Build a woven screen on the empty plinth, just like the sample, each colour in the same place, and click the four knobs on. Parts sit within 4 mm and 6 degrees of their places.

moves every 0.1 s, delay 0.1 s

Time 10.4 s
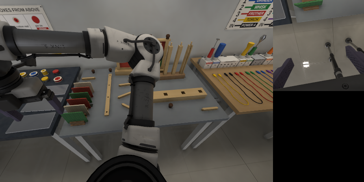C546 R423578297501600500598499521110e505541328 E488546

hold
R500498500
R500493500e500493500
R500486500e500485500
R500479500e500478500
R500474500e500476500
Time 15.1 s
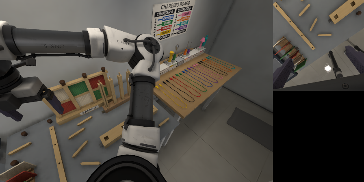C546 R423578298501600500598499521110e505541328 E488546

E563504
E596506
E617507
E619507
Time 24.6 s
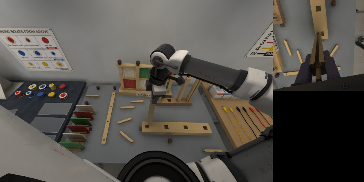C548 R518608328500600501502501400023e588548270 E526548

R497501496
R499500499500501500500
hold
hold
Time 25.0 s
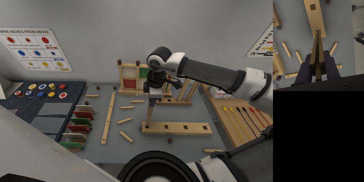C548 R517608327500600500497500400023e588548270 E526548

R500507500
R500514499
R499516499
R499514499
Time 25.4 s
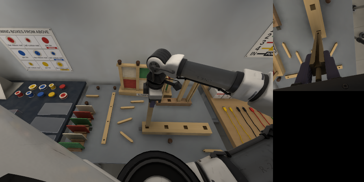C548 R517612326500600500497500400023e588549271 E526548

R499512500
R500512500
R500514500
R500517500
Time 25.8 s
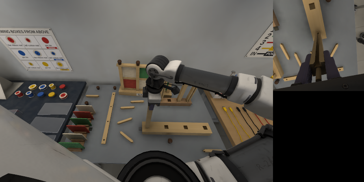C548 R517617326500600500497500400023e589551272 E526548

R500518500
R500516500
R500510500
hold
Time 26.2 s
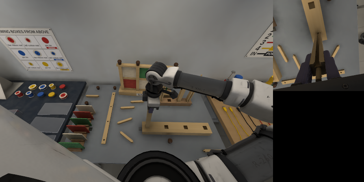C548 R517624326500600500497500400023e589554273 E526548

hold
R500500500501500500523
hold
hold
